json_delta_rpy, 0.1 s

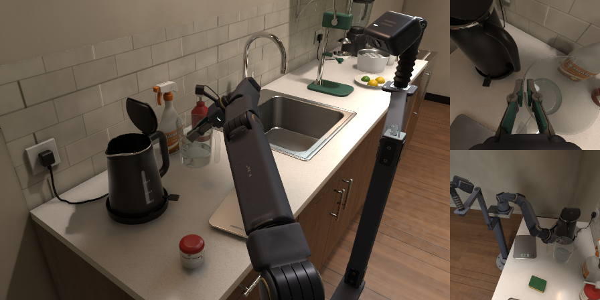R 626 -356 171, 60 43 -68, 61 -79 4, 7. Camera -22 355 684, 51 -69 -51, -80 -60 1

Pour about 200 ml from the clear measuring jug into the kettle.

{"arm": {"rotation": {"roll": -0.2, "pitch": -0.1, "yaw": 0.0}, "grip": 0.00}}
